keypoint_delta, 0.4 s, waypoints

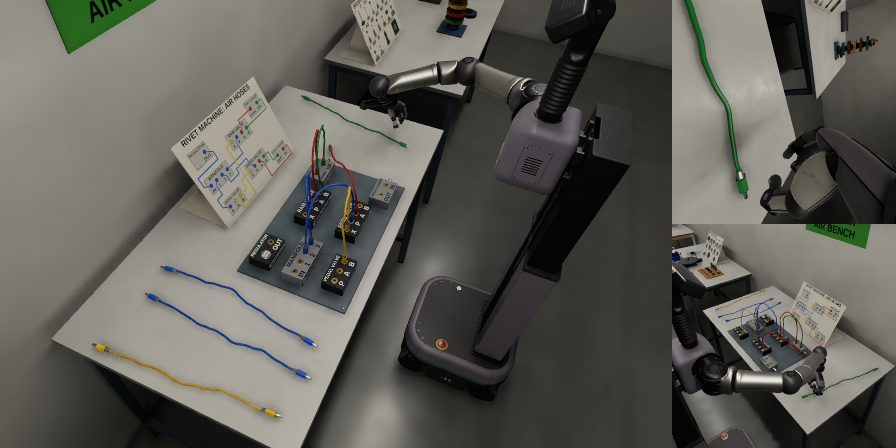R 281 1055 1398, 36 85 -39, 47 20 86, 15, tips 14 20 90, 14 59 91, 5 36 62, -8 34 56. Base. Camera 1118, 3 76 65, 100 -4 0

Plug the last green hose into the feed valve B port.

R511515481544473492558459495t500500500i500501500m500500500r500500500 B500500500
